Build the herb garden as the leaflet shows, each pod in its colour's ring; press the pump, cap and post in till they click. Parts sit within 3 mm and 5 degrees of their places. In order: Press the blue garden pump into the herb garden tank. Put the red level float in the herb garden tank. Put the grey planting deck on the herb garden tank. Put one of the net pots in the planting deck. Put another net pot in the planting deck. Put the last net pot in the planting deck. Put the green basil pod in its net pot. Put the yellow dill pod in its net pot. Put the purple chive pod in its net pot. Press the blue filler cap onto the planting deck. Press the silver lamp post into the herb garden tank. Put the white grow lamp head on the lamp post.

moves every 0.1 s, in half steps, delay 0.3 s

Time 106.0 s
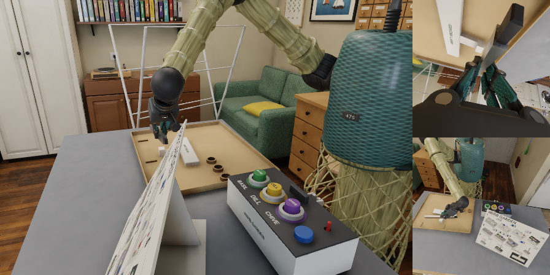C523 R467579461479580556406499466013e528470522

R575442443470502486500
R578444439472502487500
R579448438470500489500e508484535
R580450439469500488500e502490538
R579452438467500486500e503492534
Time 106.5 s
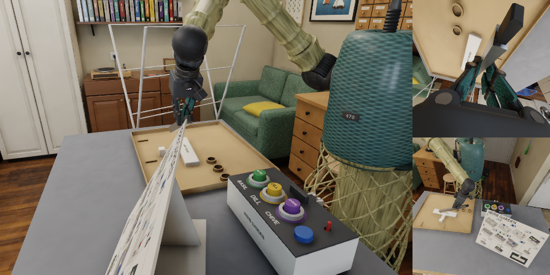C523 R487563445488594532406499467013e533462532

R580456436467500486500e503494528
R583460433468502489500e500498526
R584460435468500489500
R586464436467500486500
R584466435466500485500
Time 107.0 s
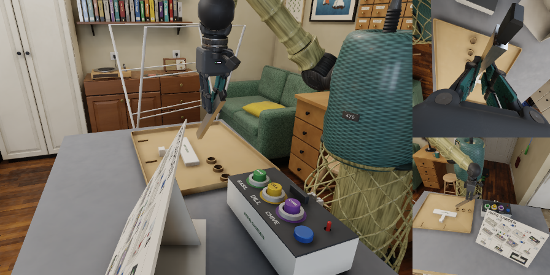C523 R509550428498600504406499467013e534460540

R586472433465500487500e491508514
R587476431465500487500e489510507
R587480431465500487500e490510500
R588482430465500487500e491510495
R588486433465500487500e492510491
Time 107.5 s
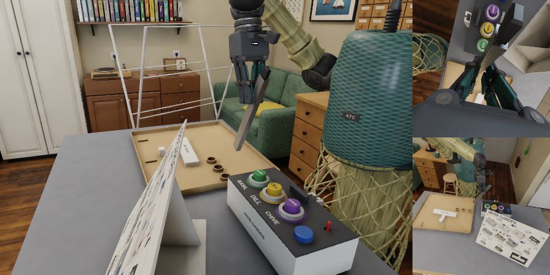C523 R532541410508596473406499467013e534460543

R586494436466500485500e493510484
R570514446472500487500e491512480
R550532461479500491500e491514477
R528534479488500496500e490512484
R508526494e492508491
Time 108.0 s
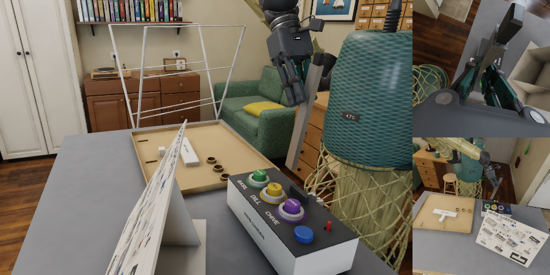C523 R556538392519582446406500467013e533461539

R500516500498500499500
hold
hold
hold
R501516498
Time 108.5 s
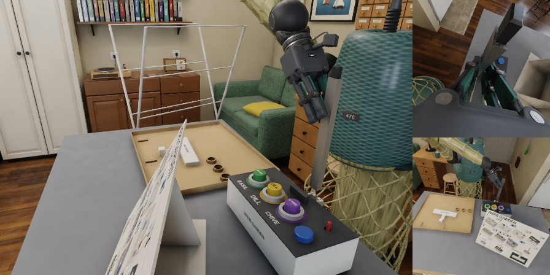C523 R561544388521577440406500467013e531463536

R498532499
R498538499
R500538500
R502544501
R500550500
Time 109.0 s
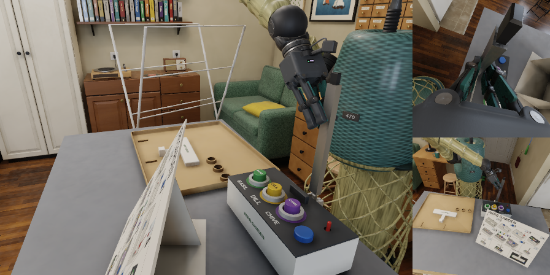C523 R560549388521577440406500467013e530464534

R498548499
R500544500
R502534501
R502524501502500501500
R500520500
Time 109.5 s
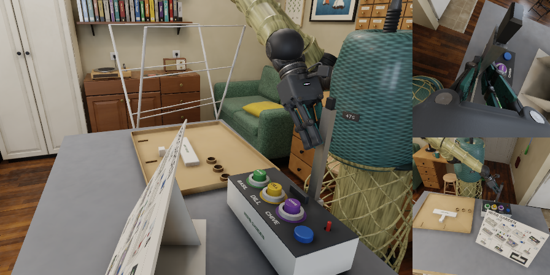C523 R560562388522577440406500467013e529467530

R500524500
R500524497
hold
hold
R501510498
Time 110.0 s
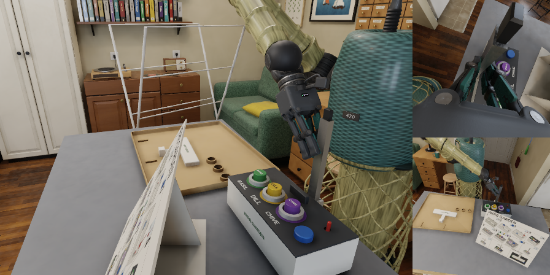C523 R560565388521576438406499467013e529467529

R501498498
R503496497
R501496498
hold
R501496498
hold
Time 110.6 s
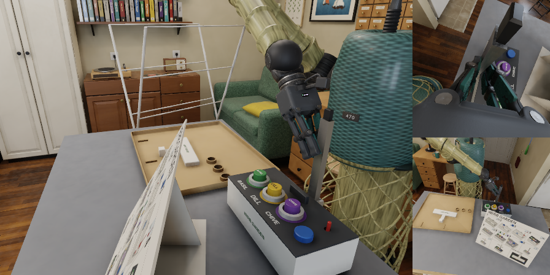C523 R561565388521577440406500466013e530466529

hold
R501496498502500501513
hold
hold
hold
hold
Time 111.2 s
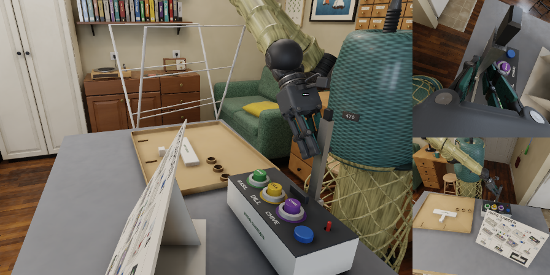C523 R561565388521577440406500466027e530466528

hold
R491492526
R480486556e484506567
R463494568501492506500
R450510565504484514500
R440522557508478519500
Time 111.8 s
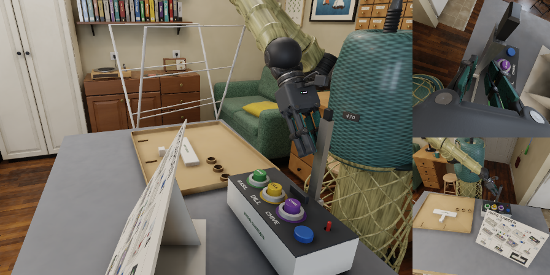C523 R558563394521577440406499467026e529466535

R439526559508474522503
R435526561508474522500
R432528561509474523500
R434530559511472522500e476538545
R435528558511470522500e476540545
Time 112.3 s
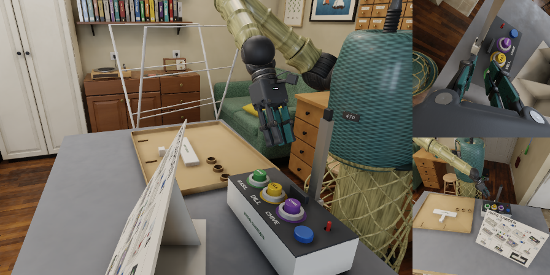C523 R544567409519583447414488450030e522473549

R432528558509470520500
R432528558510472519503
R434528559512472517500
R434528559512470517504
R434528559512468517500e489530535
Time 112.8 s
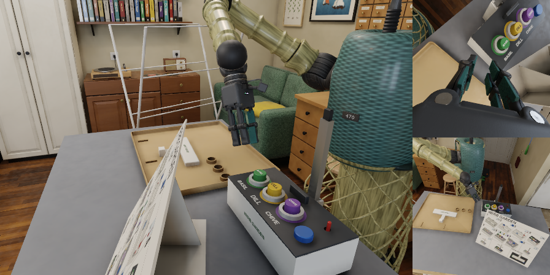C523 R524576428514591460436477426029e515485565

R434528559512468517500e489530532
R432528558511470514500
R432526558511470514500
R432528561511468514503
R432528561513468513500e495522522
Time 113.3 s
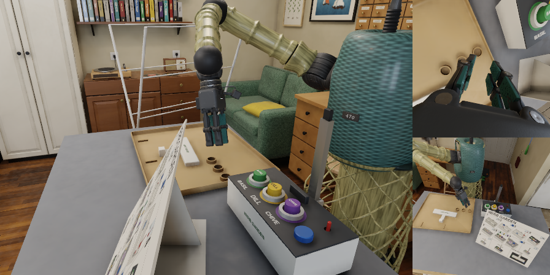C523 R507583443510595472461478411033e513492573

R434528559514468511500e495524519
R432528558514468511500e495522516
R434526559514468511500e496518515
R434526559514468511500e497516513
R431528560515466510503e497516510
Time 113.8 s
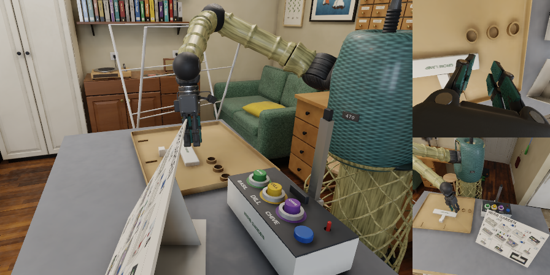C523 R487591461505599486495486401036e511500582

R433526557515468507503e496514507
R454518540511478506500e496510505
R475510521507488504500
R489502507503494503500
R497500500
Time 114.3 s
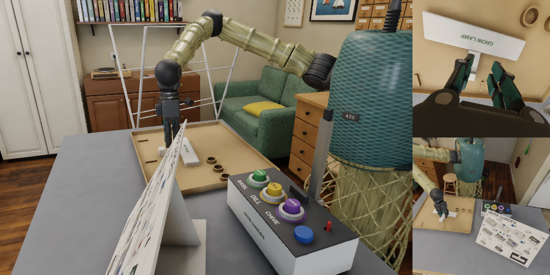C523 R470598477501600498523498403039e510504585

hold
hold
R503506503
R503516505502502501500
R501530506
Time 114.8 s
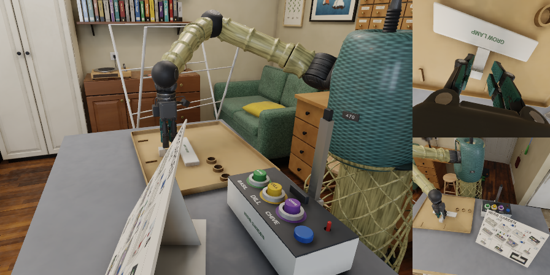C523 R468598478500600500526500403039e510504585

R500538503
R502534501
R501524498
R501510498
hold
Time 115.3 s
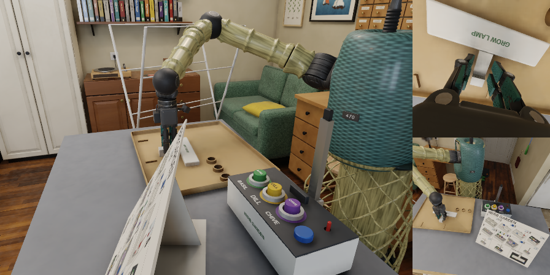C523 R468606479500600500525501403039e509506584

hold
R500500500500500500461
hold
hold
hold
hold
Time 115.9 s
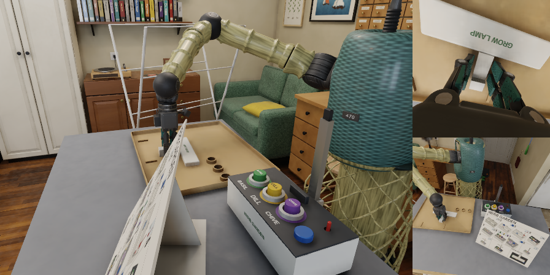C523 R468608479499600500525500403029e509507584

hold
R504466498500502500500e505492507
R507436495500506500500e511480509
R517426483500516500500e513468497
R528432469501526498500e510464482
R533438460503534500500e510460475
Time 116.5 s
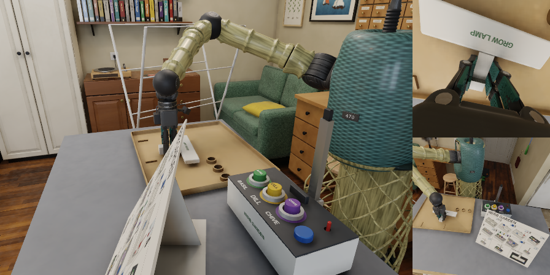C523 R469601479499600500523500403028e510504585

R534442458500536500500
R536442459500536500500
R537442461501538498500
R537444458501538498500
R535446457500536500500
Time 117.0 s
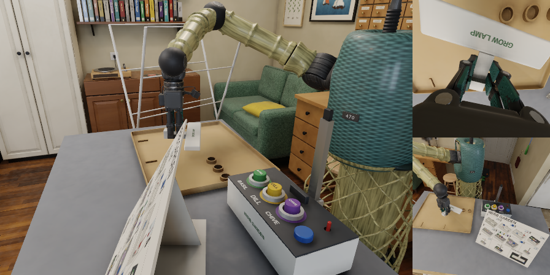C523 R477584469499600500492500400028e513494579

R536448459500536500500e514466470
R536450459498536499500
R536454459498538499500
R536454459501538498500
R536454459501536498500
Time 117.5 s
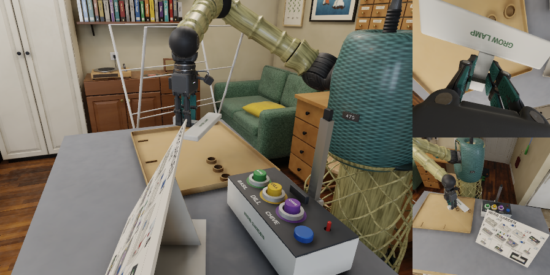C523 R487569457499600500457500410028e518482570

R536456459500536500500
R536458459500538500500e521466465
R536460459500538500500
R534462458500536500500
R536464459498536499500
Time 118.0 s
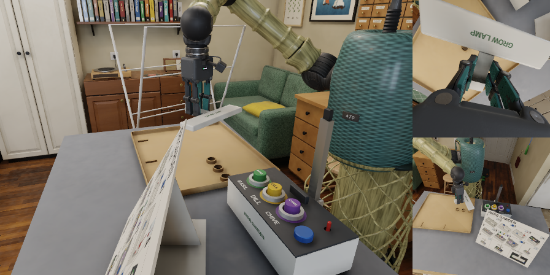C523 R497557446499600501428500431028e524471559

R536464459498536499500
R536466459500536500500
R536468459500536500500e529470462
R536470459500538500500e527474463
R534470458498538499500e530472463
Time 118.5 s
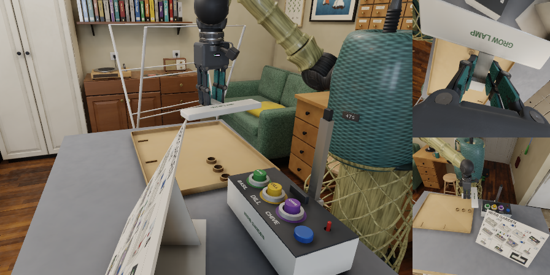C523 R506548435500600501408500460028e532461548

R536472459498536499500e534472461
R536476459500536500500e534474461
R536476459500536500500e536474459
R534476458500538500500e536474459
R536480459499538502500e536478459
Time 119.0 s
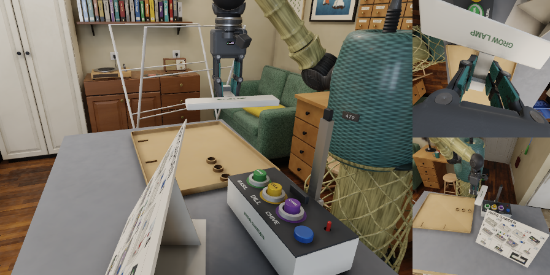C523 R516540423500600501400500495028e541453537

R536482459499536502500
R534482458498536499500
R536484459498536499500
R536486459500538500500
R536486459500538500500
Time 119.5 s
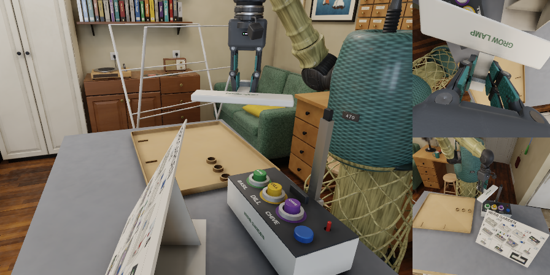C523 R526535412500600500405500530028e552447526

R536488459500536500500
R536490459499536502500
R534492461499538502500e538492459
R536494459500538500500
R534496458498536499500
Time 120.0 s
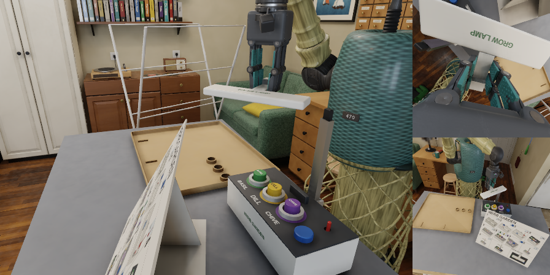C523 R536532401500600500421500562028e564442513

R534498458498536499500
R536496459500536500500
R534498461499538502500
R532502461499536502500
R523502472500524500500
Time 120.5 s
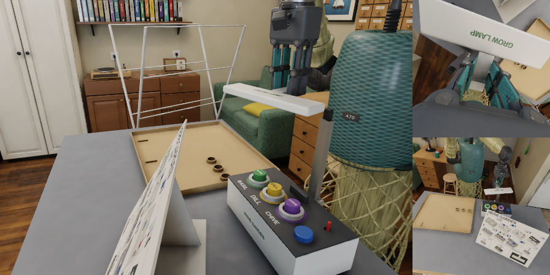C523 R545531389501600500448500585028e575441501

R514502486500514500500
hold
R503498500
hold
hold
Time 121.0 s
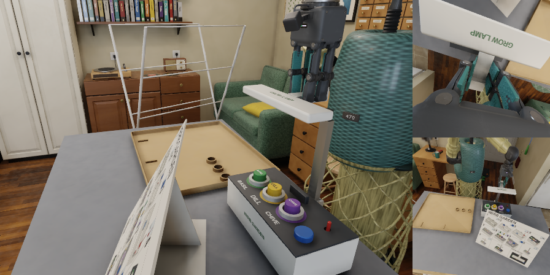C523 R551531383500600500467500594028e583441495

R511502496
R522504492
R526504490e506500492
R523506491
R512514494
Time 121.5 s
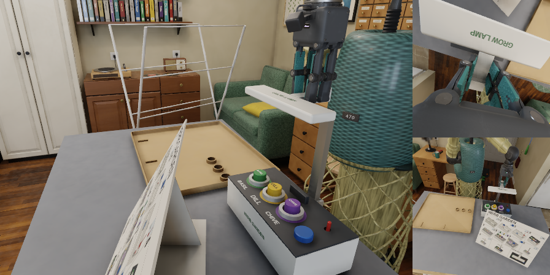C523 R553532382500600500467500594028e584441494

R503520500
R500524500
R500526500
R502526501
R500524500
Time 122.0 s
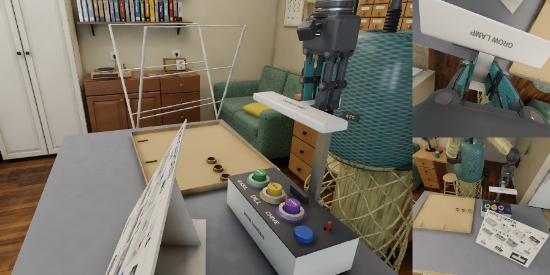C523 R556536381500600500466500594028e584442492

R500522500
R502520501
hold
R500518500
hold
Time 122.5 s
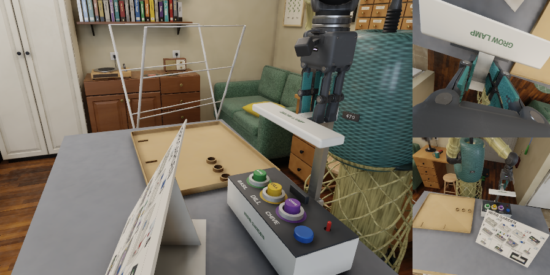C523 R556541381501600500466500594028e583443491

R500518500500500503500
R500518500500500503512
hold
hold
hold
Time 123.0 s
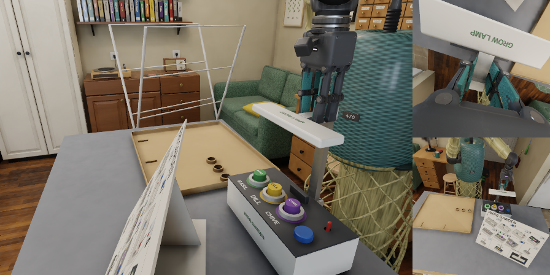C523 R556541381501600500467500594029e583443491

hold
hold
hold
hold
hold
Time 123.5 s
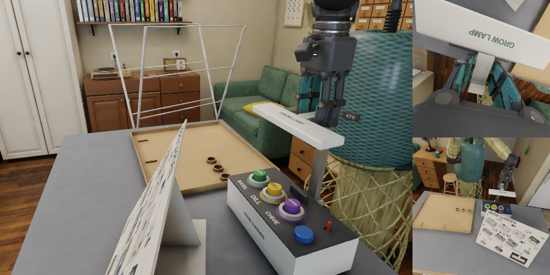C523 R556543381500600500467500594040e584443490

R503472500
R502446501500500500504
R501434511e504484527
R503440525500500500520e502482535
R502448551
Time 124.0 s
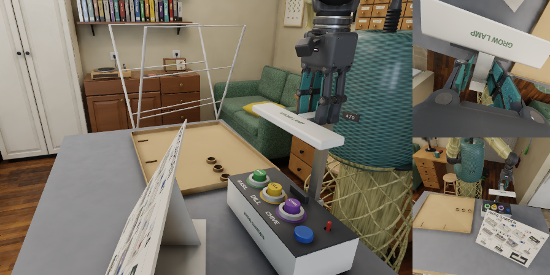C523 R556537381500600500467500594040e585442492

R505452576500500500520
R509454590
R509456587501500498508
R505470561
R502484533
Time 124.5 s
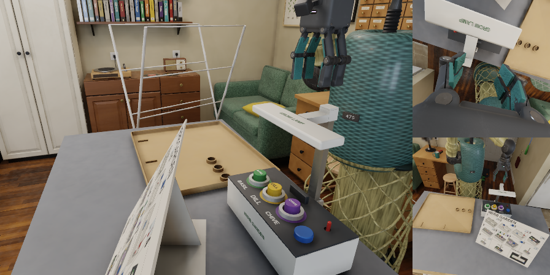C523 R557523397499600499467500594076e588433509

R500496513
R500498503
hold
hold
hold
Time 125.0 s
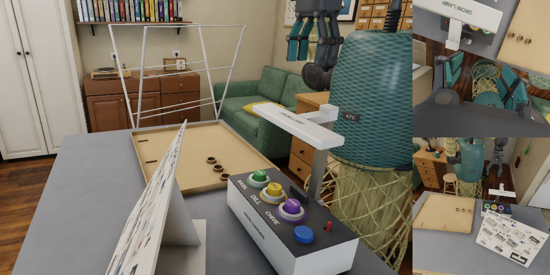C523 R558518406500600500467500594080e590430518

hold
hold
hold
hold
hold
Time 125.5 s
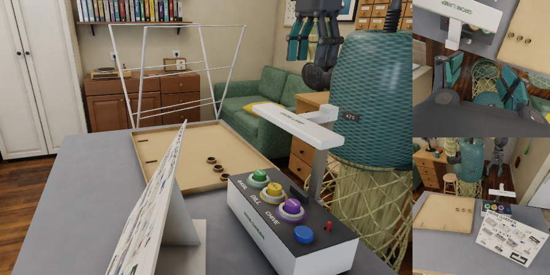C523 R558518406500600500467500594080e590430518

hold
hold
hold
hold
hold
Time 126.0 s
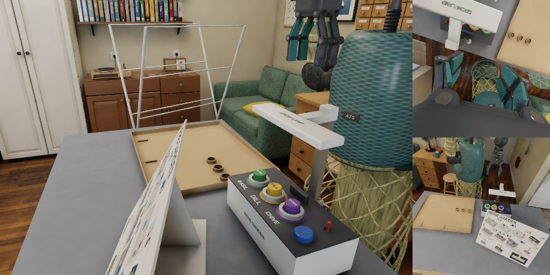C523 R558518406500600500467500594080e590430518

done
